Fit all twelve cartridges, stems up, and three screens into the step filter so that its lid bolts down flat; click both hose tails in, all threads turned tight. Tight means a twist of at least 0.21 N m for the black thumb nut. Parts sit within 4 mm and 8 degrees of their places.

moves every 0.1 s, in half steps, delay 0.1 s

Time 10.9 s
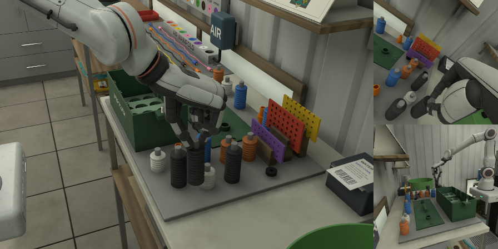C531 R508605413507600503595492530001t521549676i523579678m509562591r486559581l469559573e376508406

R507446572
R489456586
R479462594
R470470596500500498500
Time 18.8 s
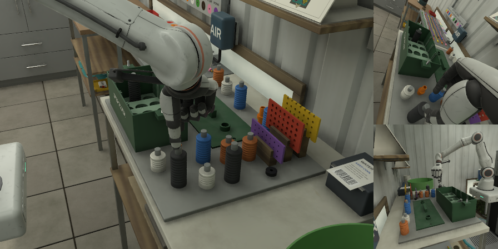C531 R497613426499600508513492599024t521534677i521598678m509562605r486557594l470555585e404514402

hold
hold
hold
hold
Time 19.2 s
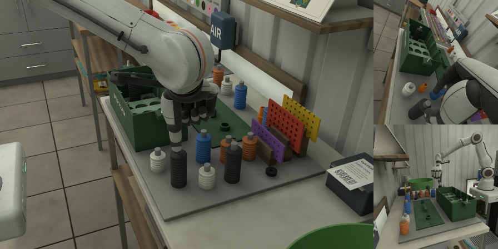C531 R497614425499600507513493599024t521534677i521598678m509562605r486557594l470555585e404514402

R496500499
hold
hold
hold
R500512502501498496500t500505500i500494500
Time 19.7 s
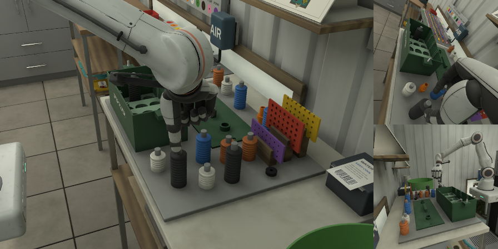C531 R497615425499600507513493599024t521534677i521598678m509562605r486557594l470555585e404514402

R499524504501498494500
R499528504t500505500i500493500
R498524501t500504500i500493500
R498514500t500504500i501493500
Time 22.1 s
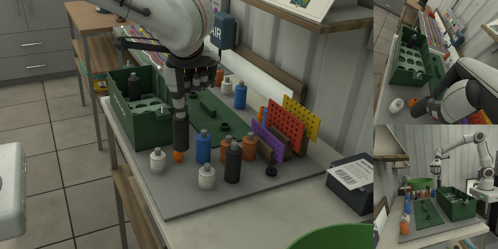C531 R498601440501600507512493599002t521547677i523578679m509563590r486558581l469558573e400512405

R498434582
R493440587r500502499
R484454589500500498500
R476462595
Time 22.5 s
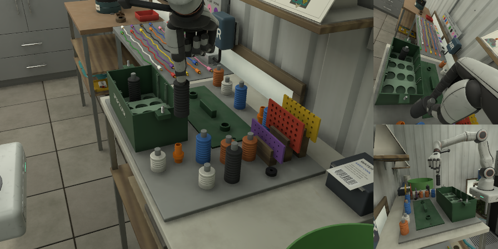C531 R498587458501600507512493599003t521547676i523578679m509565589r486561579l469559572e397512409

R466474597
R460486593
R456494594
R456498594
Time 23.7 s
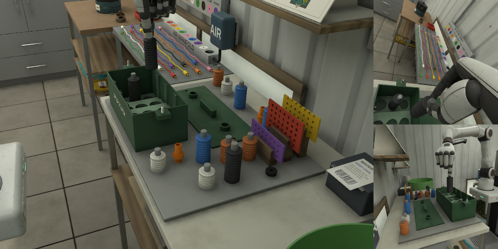C531 R472583522501600506512494599003t521547676i523578679m509565589r486561579l469559572e392511421

R476516554
R485514533
R495508513
R500502502502500499500
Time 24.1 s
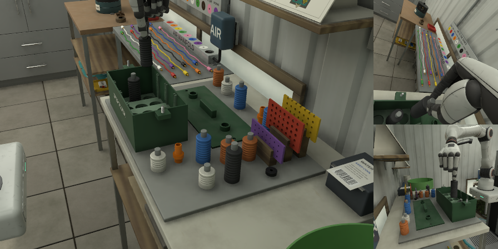C531 R468586534501600506512494599003t521547676i523578679m509565589r486561579l469559572e393513425

hold
hold
hold
hold
R500496494
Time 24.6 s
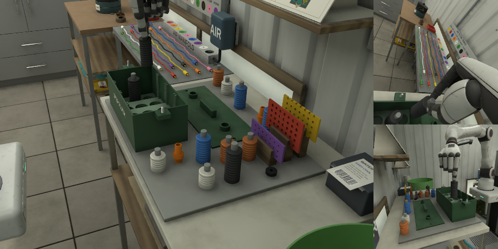C531 R468587534502600507512493599003t521547676i523578679m509565589r486561579l469559572e393513426

hold
hold
hold
R501514496
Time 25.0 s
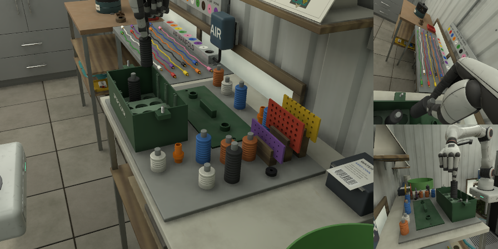C531 R468587533502600507512493599003t521547676i523578679m509565589r486561579l469559572e393513425

R500534498498500501500
R500560498495500503500
R500576498
R499588498
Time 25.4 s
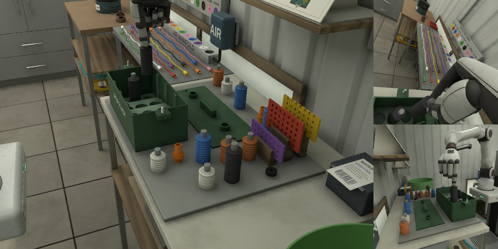C531 R469596533500600505512495599003t521547676i523578679m509565589r486561579l469559572e395513427

R497590495500500500500
R497574495
R499554498t504513496
R500536498
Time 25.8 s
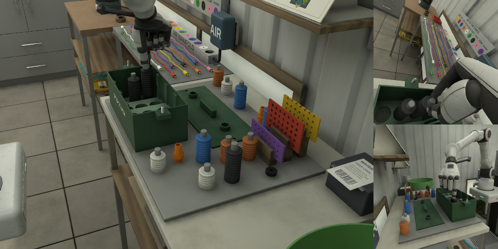C531 R469614533500600504512496599003t521547676i523578679m509565589r486561579l469559572e399515430

R499526496
R499510496
R499500498
hold
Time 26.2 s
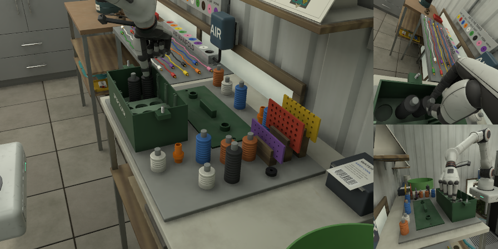C531 R469620533500600505512495599003t522547676i523578679m509565589r486561579l469559572e400516432

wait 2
R499498498t502510498i502491497
Rt501503499i501497499
R498498493t500499500i500501500
R498496491t500499500i499501500
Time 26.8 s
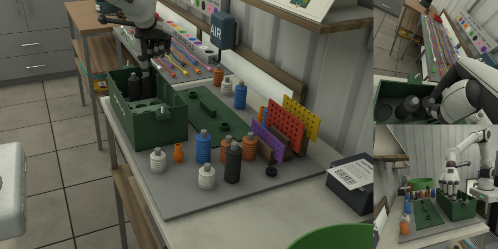C531 R469620534500600505512495599004t522547677i523578679m509565589r486561579l469559572e400516432

R499494489t500498500i499502500
R499490489t500498500i499502500
R500474494t500495500i499507500m500499502r500499502l500499502
R500460494t500490500i499514499m500501505
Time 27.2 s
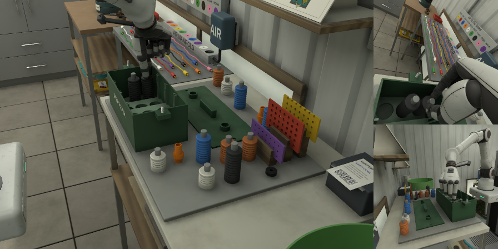C531 R468619532500600505512495599007t522544677i523580679m509565589r486561579l469559572e399516431

R505458487t500488500i499516499m500499507r500497508l501497507
R513462474t500492500m499498510r500498505l501499504
R527468451t500498500m499498506r500496506l501498507
R536478429500498500500t500502500m500500503r500497505l501499506
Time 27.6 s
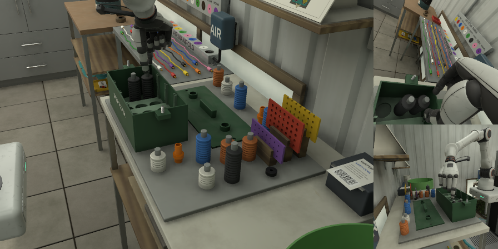C531 R470611529500600505512495599026t522532677i522597678m509563597r486558586l469557578e397514428

R546486413m500500503
R552490408500498500500r500500503
R555496404m500500503r500501502
R554498406500498502500m500500503l500500501
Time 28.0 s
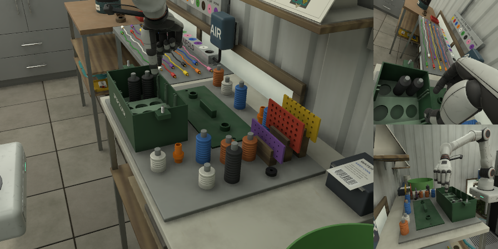C531 R480607512501600506511494599025t522534677i522599678m509562602r486555591l470556584e398513422

R557498405500496502500r500501502
R556500407
R556500407498498500500
R557500405498498500500
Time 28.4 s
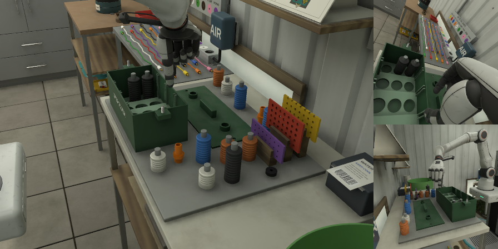C531 R492607492501600507509493599025t522534677i522599678m509562605r486556593l469556585e402514418

R557498405500496500500
R554500406
R556498407
R556498407498498500500
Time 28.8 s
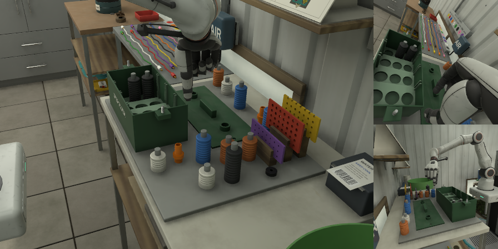C531 R504607472501600507507493599025t522534677i522599678m509562605r486557594l469556585e409516414

R556500407
R556502407500498500500
R556504409
R555510411500498500500
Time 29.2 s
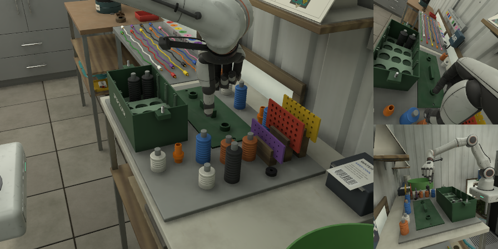C531 R516607451501600508505492600025t522534677i522599678m509562605r486557594l469556585e419521409

R552520416
R545530429
R533530450
R520522470
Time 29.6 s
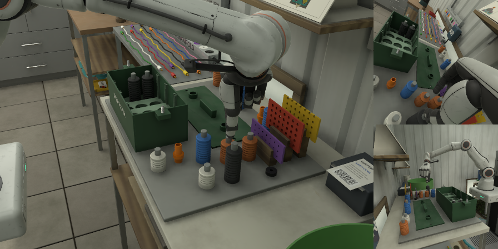C531 R528611433500600509504491600025t522534677i522599678m509562605r486557594l469556585e430529402

R507512487
hold
hold
hold
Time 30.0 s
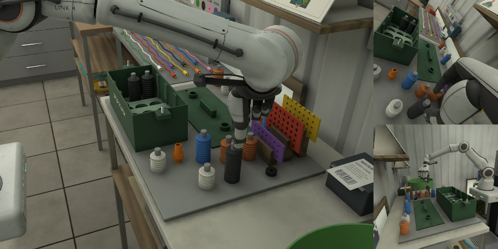C531 R531615429500600508504492600025t522534677i522599678m509562605r486557594l469556585e433532401

hold
hold
R495498503
hold
hold
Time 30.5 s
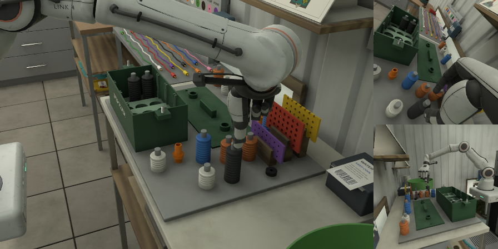C531 R530615429501600508505492600025t522534677i522599678m509562605r486557594l469556585e433532401

hold
R498510501498498500500t500505500i500496500
R497522503
R497526503t500505500i500496500
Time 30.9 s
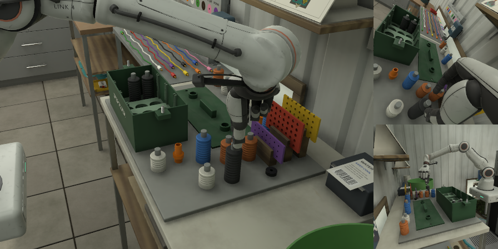C531 R530616430501600507504493600021t522537677i522597678m509562605r486557594l469556585e433532401

R498522501t500504500i500496500
Rt500504500i500496500
R498502500t500504500i500495500
R498498500t499504500i500495500
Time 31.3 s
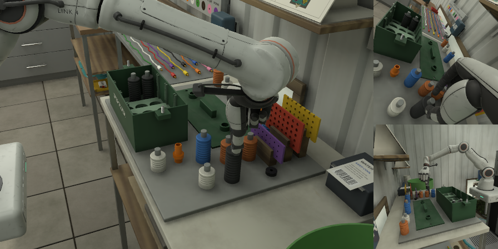C531 R530620430501600507504493600014t522542677i522592678m509562605r486557594l469556585e434533401

Rt499504500i500495500
Rt499504500i500495500
Rt500504500i500495500
Rt500505500i500495500
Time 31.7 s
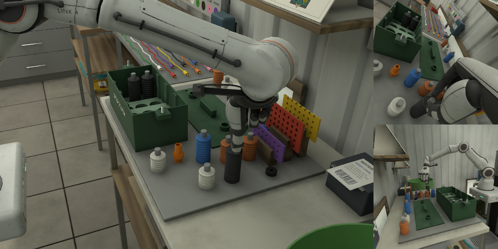C531 R530620430501600507504493600006t521547677i522586678m509562605r486557594l469556585e434533401

Rt500505500i500495500
Rt500500499
Rt501504498i501495498m500500499r499501499l501500499
Rt501509497i501491497m500500496r500501496l501500496
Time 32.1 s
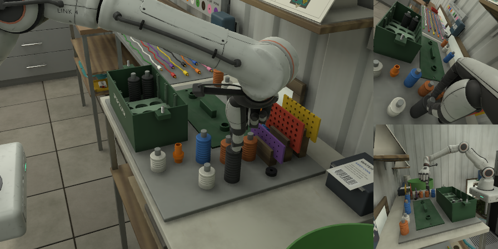C531 R530620430501600507504493600002t521549677i522582679m509562605r486557594l469556585e434533401

Rt502514496i502489496m500500495r500500496
R498494500m500500495r500500496l501501496
R498482501m500500496r500500496l501501496
R495464503500498500500m500500496r500500496
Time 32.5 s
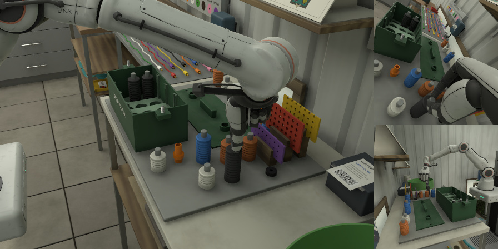C531 R530620430501600507504493600000t521550676i523581678m509562600r486557589l470556580e434533401

R491440510500496500500m500500496r500501496l500501497
R485424519500492500500m500500496r500501496l500501497
R473412534500488500500m500500496r499501496l500501497
R462412546500484500500m500500496r499501496l500501497
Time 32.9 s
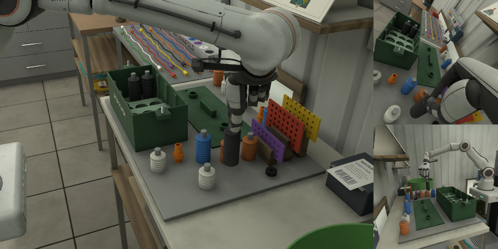C531 R528607433501600507499493600000t521550676i523581678m509563595r486558583l470558576e431530402

R453420556500480500500m500500496
R447430565500478502500m500501496r500502498l500501498
R439444569500476502500
R432456574500474502500
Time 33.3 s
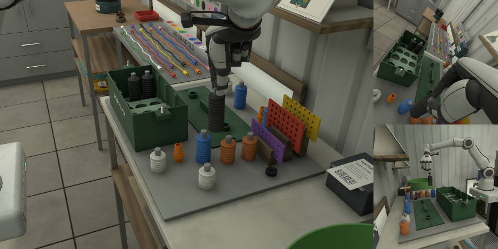C531 R518590446501600507484493599001t521550676i523581678m509564590r486559580l469559573e425525407

R428468575501474502500r499502499
R425476576501474504500
R425484576501474504500
R425488578500472502500
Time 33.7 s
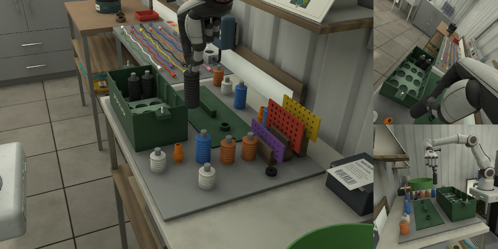C531 R502584463499600507465494594001t521550676i523581678m509564589r485561579l469559572e418521413

R423492578500472502500
R422494580501472502500
R426498574501474502500
R423500578501474502500
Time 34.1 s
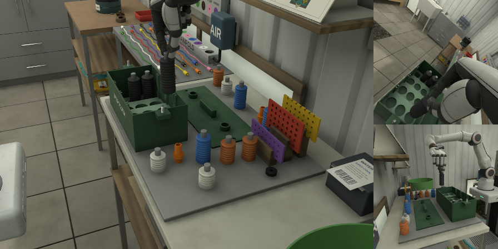C531 R487583480498600506447494584001t521550676i523581678m509564589r485561579l469559572e412518419

R422500580501476502500
R424498580501476502500
R425498578501476502500
R425498578502478500500
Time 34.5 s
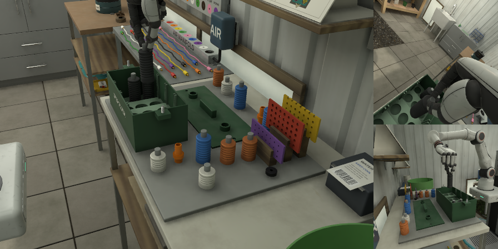C531 R470583497496600505432494573001t521550676i523581678m509564589r485561579l469559572e408518424

R425498576502482500500
R426498574501484502500
R434504568502486500500
R439512563502490500500
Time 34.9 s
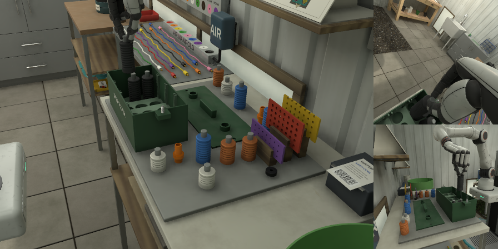C531 R454583515495600504422494563001t521550676i523581678m509564589r485561579l469559572e406518431

R456514545
R470512528
R485506511504500501500
hold
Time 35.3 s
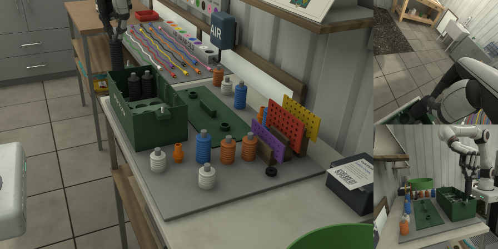C531 R446586524495600503420494560001t521550676i523581678m509564589r485561579l469559572e404519435

hold
hold
hold
hold
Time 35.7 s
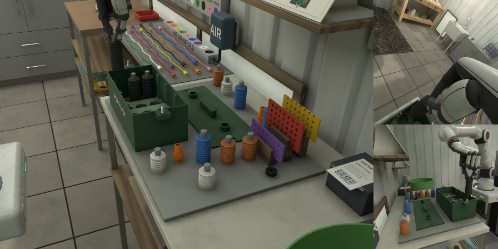C531 R446587524495600504420493560001t521550676i523581678m509564589r485561579l469559572e403519435

R501498494
hold
hold
hold
R499514498500500502500
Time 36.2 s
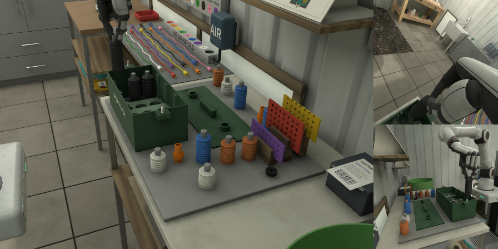C531 R446587524495600505420493560001t521550676i523581678m509564589r485561579l469559572e403519435

R500534498
R500560498499500504500
R500576498
R501590496
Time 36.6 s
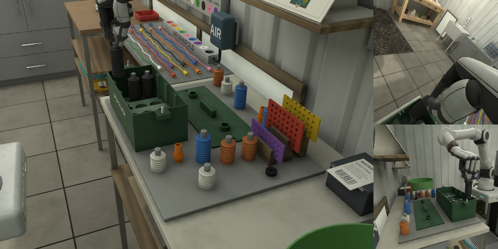C531 R446594524493600504420492560001t521550676i523581678m509564589r485561579l469559572e405520436

R499588496
R497572495
R499554496
R499536498
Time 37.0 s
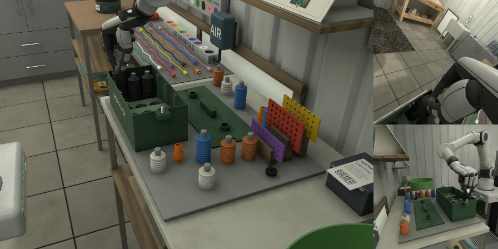C531 R446613524492600503420492560001t521550676i523581678m509564589r485561579l469559572e408522439

R499524498
R499510498
hold
hold
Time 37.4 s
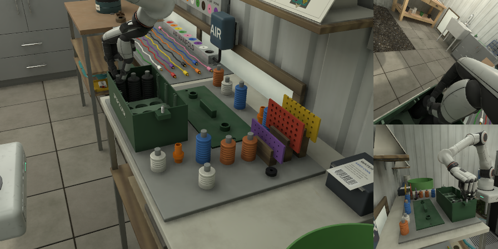C531 R446619524492600504420492560001t521550676i523581678m509564589r485561579l469559572e409523440

R499498498t502509497i501492497
R499500498t501503499i501497499
R501498496t500499500i500501500
R501496494t500499500i500501500
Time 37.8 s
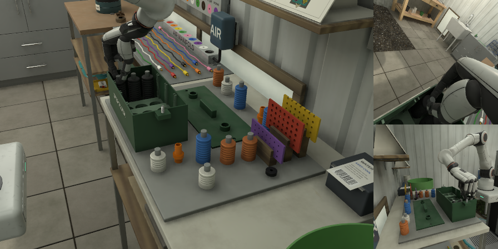C531 R446620524493600504420492560002t522550676i523582678m509564589r485561579l469559572e409523440

R503494495t500498500i500502500
R503488495t500498500i500502500
R501474496t500495500i499506500m500499502r500499502l500499502
R501460496t500489500i498511500m500500503
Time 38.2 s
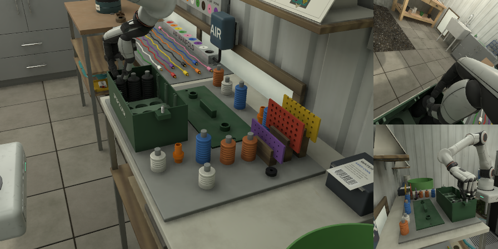C531 R447618523493600504420492560006t521547676i523585678m509564589r485561579l469559572e409523440

R507458489500502500500t500489500i499512500m500498510r500497508l501497507
R518466476500504500500m500499506r500498506l501499504
R536476455500506500500i500504500m499499510l501498507
R553484437500510500500m499500507r500498505l501499506
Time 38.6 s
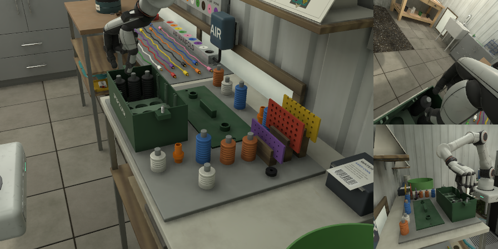C531 R450610520493600504422492561023t521536676i522597678m509562597r486558587l469557578e408521437

R564490423500514500500m500500507
R570494416500514500500r500499504
R573494415498516500500r500500503l501500501
R571494415498516500500r500501502
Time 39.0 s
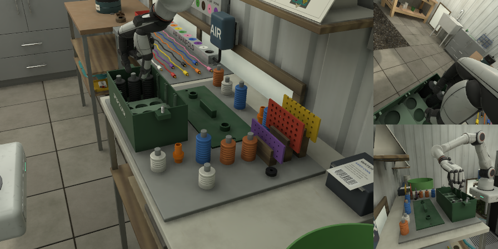C531 R464609504493600506428491569024t521535676i522599678m509562605r486556592l469555584e410520430

R571494415499516498500
R573496413499516498500r500501501
R573498413499518498500
R570500416498518500500
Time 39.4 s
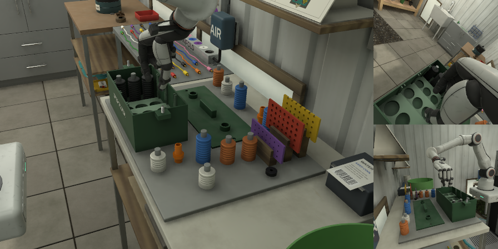C531 R481608485495600507438491578024t521535676i522599678m509562605r486557594l470555585e415520423

R573500415496516499500
R573502415499514498500
R572510419499514498500
R569520420499514498500
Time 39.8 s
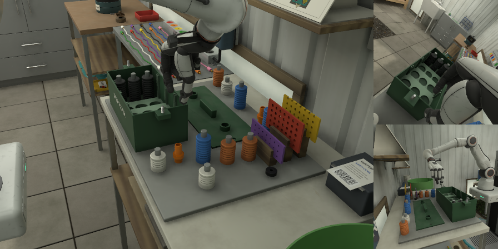C531 R497608467496600507447492585024t521535676i522599678m509562605r486557594l470555585e421523417

R565532430499510498500
R557538438499506498500
R540536456
R523528473
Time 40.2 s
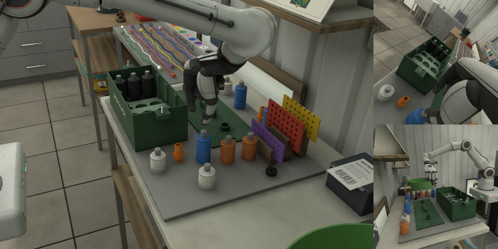C531 R510615452496600507454492588024t521535676i522599678m509562605r486557594l470555585e431530412

R509514488
hold
hold
R498500501
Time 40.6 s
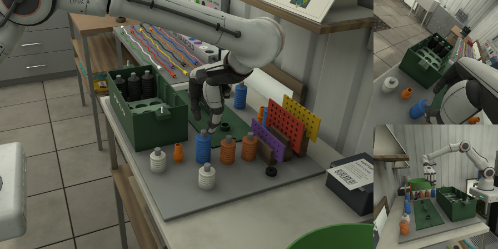C531 R512618449497600507453493588024t521535676i522599678m509562605r486557594l470555585e434533411

hold
hold
R498498501
R497498503
hold
